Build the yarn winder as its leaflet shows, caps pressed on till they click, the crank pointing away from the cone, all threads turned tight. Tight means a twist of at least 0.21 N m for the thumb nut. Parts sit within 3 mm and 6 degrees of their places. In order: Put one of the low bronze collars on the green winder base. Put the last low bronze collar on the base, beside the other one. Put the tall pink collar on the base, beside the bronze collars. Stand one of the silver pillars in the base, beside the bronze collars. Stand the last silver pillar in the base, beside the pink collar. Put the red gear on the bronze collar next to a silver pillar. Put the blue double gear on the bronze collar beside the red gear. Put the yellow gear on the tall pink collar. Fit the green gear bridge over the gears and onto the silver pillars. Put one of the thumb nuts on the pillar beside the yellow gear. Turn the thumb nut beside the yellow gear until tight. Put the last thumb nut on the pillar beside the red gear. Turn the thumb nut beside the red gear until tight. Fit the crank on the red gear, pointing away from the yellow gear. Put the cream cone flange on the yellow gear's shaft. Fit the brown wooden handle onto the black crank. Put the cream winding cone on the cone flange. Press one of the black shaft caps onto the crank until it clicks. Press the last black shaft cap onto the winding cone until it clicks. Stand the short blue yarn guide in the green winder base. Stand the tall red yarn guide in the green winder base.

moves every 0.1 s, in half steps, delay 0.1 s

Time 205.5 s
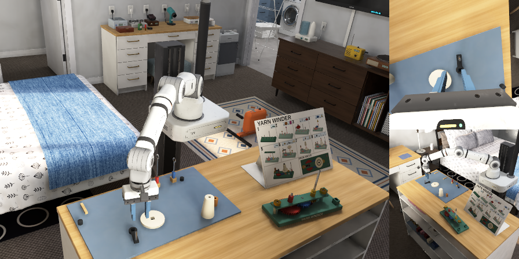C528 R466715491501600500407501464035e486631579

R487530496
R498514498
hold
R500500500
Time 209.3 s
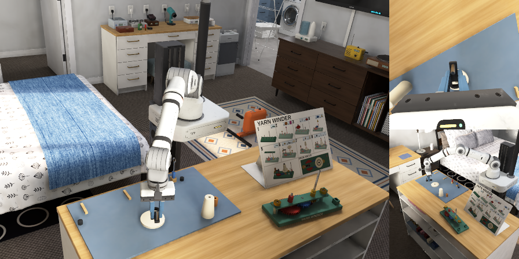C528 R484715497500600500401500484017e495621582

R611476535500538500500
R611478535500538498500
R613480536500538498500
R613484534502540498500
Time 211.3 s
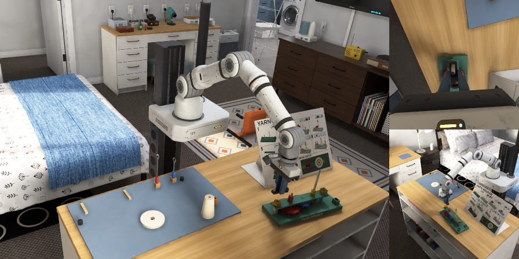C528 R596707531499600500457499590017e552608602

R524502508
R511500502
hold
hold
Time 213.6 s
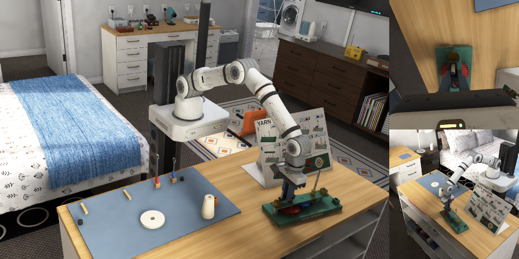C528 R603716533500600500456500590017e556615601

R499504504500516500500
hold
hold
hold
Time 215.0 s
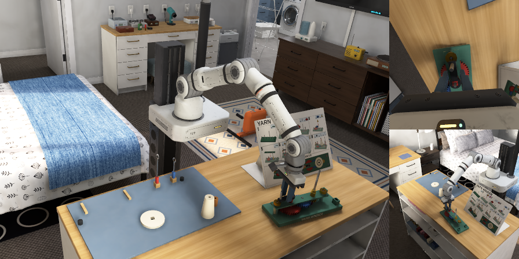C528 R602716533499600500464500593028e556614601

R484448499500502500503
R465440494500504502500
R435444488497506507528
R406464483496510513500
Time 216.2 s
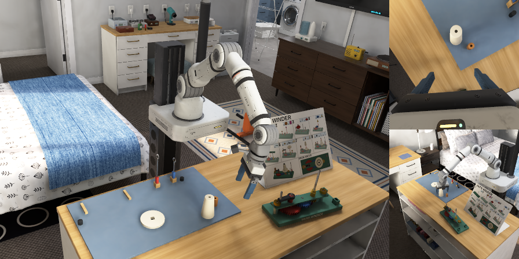C528 R554703525476597497485499599103e537600601

R379520481497516521500
R381522481499518520500
R382526483499518520500
R381526481499516520500
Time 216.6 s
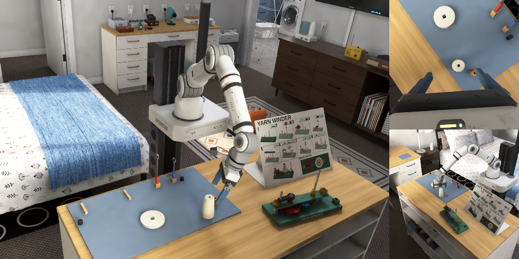C528 R530707521462593499497499600108e529602596

R382528483499516520500
R384530482501516520500
R384534484501516520500
R386534482501516520500
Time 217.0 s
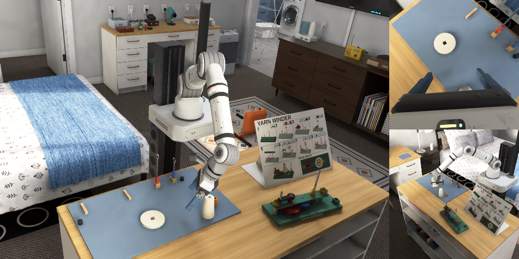C528 R506713518450587505509499600108e522609589

R390534483503516518500
R396534484502512514500
R415530487502506510500
R440522491
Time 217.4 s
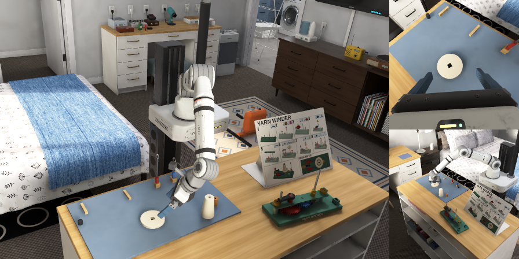C528 R484720514441580512519499598108e513619582

R467512495
hold
hold
R500500500500502500500
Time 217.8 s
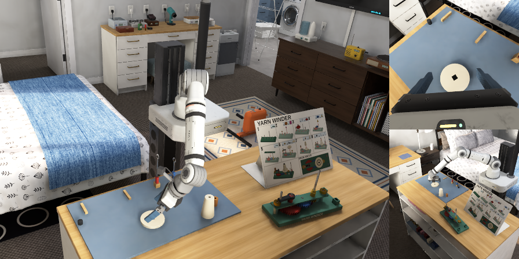C528 R475723513440579513520499598108e509623581

R500500500
R500500500
hold
hold
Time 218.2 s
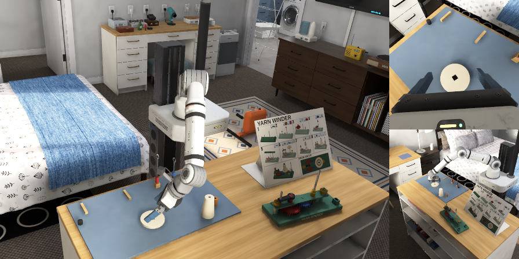C528 R475723513440579513521499598108e509623580

hold
R500514500
R500528500
R500542500
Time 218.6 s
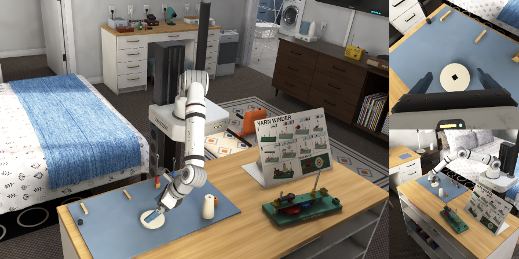C528 R475725513440579513521499598108e509623580

R500542500
R498536502
R500522500
R500510500
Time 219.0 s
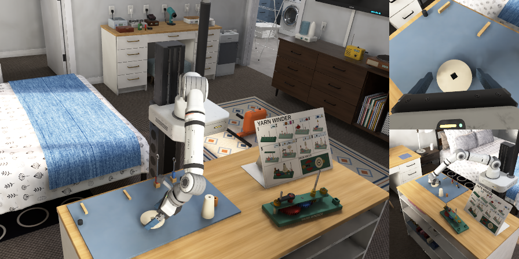C528 R475732513440579514521499598108e509629578

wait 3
R500498500500500500460
R500498500500500500460
R500500500500500500460
hold
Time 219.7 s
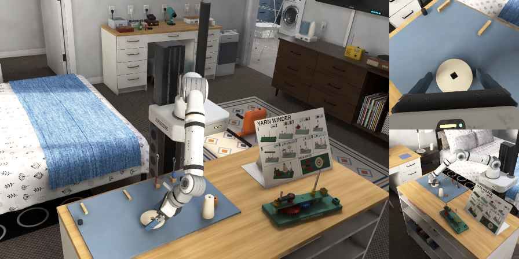C528 R475733513440579513521499598107e509630578

R500500500500500500460
R500498500500500500460
R500498500498500500490
R500498500498500500490
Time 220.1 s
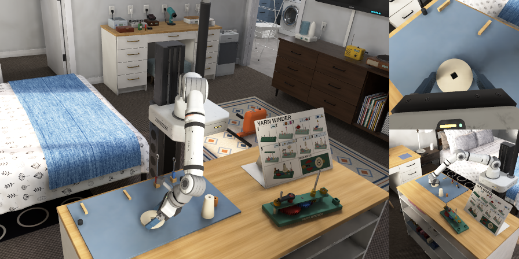C528 R475733513440579513521499598089e509630578

R500500500500500500490
hold
hold
hold
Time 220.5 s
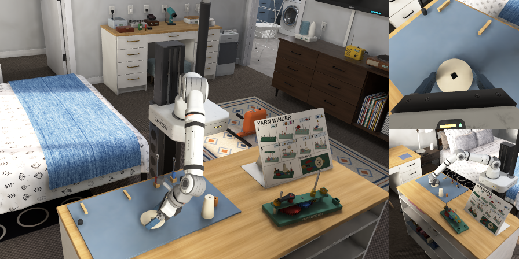C528 R475733513440579513521499598089e509630578

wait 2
R498488500
R500476502
R502458502
R511444504500498500500
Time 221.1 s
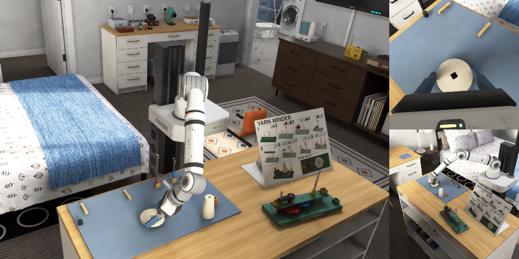C528 R475730513440579513521499598089e509628578

R532428507500494500500
R555420513500490502500
R582426517500482502500
R599440521500476500500
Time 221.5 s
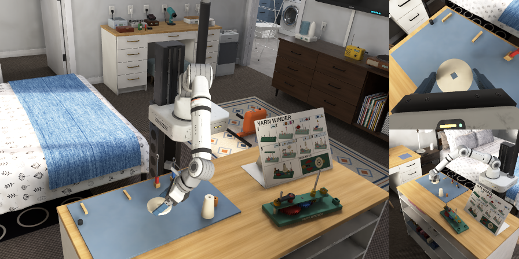C528 R483716515439578510516500599089e512618583

R607452521502472500500
R607454523502470500500
R609456523500468500500
R609458523500468500500
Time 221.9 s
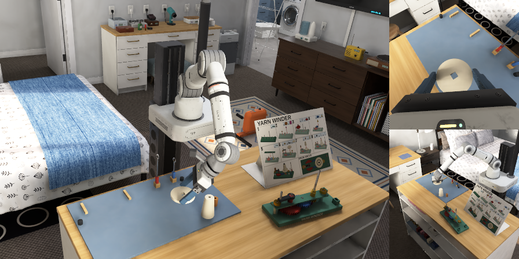C528 R504706519438578497495499600089e523606591

R611460523500470500500
R611460523500470500500
R611460523500468498500
R611462525502468500500
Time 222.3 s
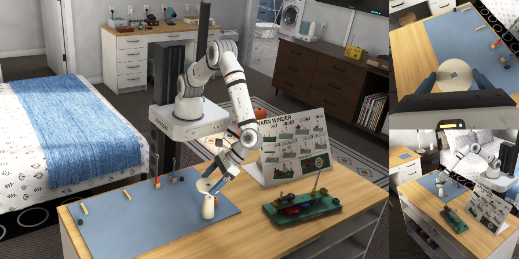C528 R526698523440578484473500596089e533598601

R613464524502470500500
R615466524500470500500
R615468524500468498500
R613470524500468500500
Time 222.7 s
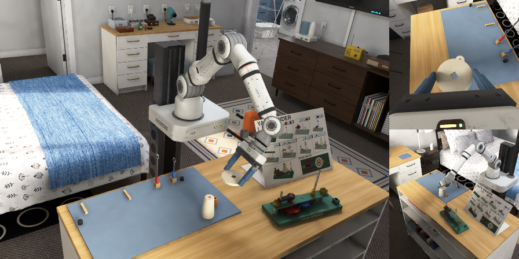C528 R549691528445578471453499588089e542593610

R615472524500468500500
R618476526500468500500
R618478526500468498500
R618480526500470498500
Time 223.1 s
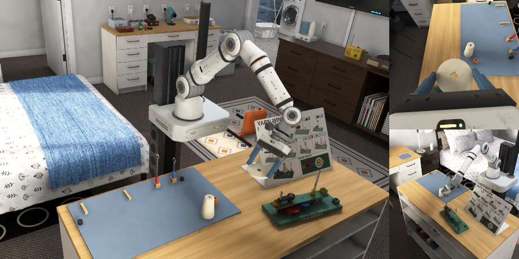C528 R573686533453578460434499575089e550591617

R618484526500470500500
R620486527500468500500
R620488527500468500500
R618488528500468500500
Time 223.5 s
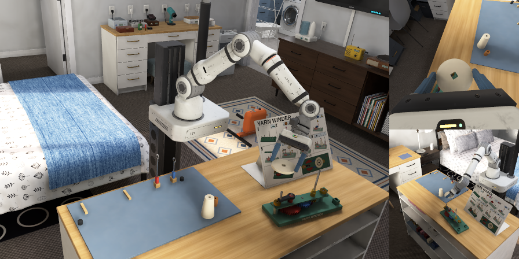C528 R597683538463579451420499559089e558593623

R618490528500470500500
R618490528500472498500
R609492525500478498500
R593498521500484500500
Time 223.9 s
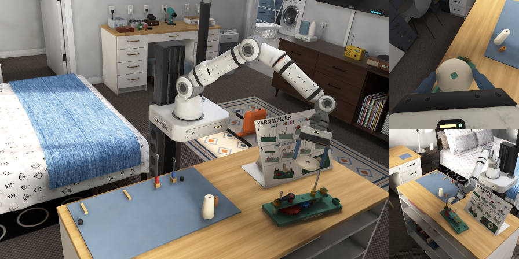C528 R621681543474579444409499542089e567597627

R565514516500490500500
R538526510
R515526504
R504518501
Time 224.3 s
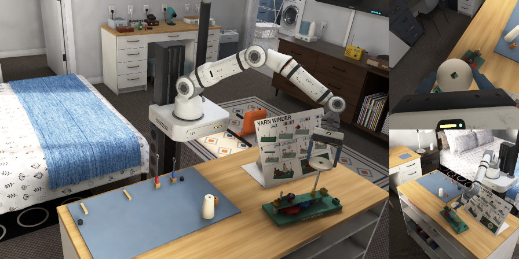C528 R633684546477579443407499537089e574604628

R502508500
hold
hold
hold
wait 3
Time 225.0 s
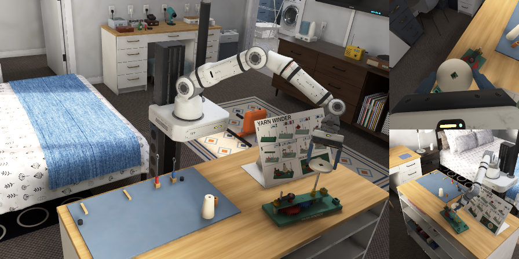C528 R633686546477579443407499537089e575606628

R500502500500502500500
R502506498500506500500
R502510498500512500500
R500512498500516500500
R500512500500516500500
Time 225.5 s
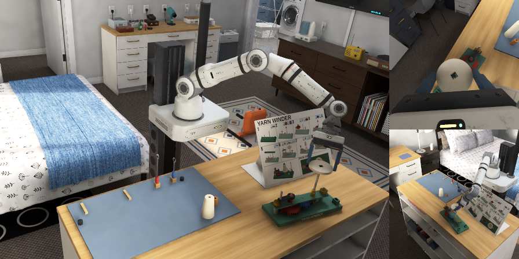C528 R634687546474579444409499542089e576608627

R498512500500516500500
R496514503500518500500
R496516503500518500500
R498528502500512500500
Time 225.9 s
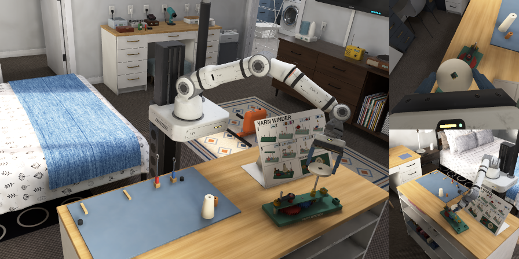C528 R633690546467579448415499553089e579613625

R498540500500508500500
R500550500
R500554500
R500558500
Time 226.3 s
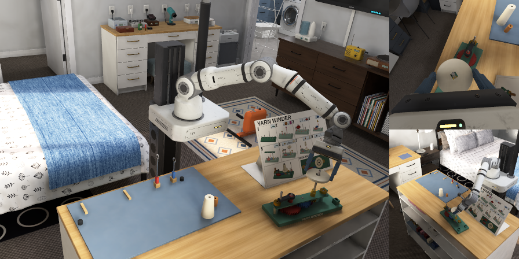C528 R633698546465579450418499557089e581619624

R498558500
R500552500
R500542502
R500530502
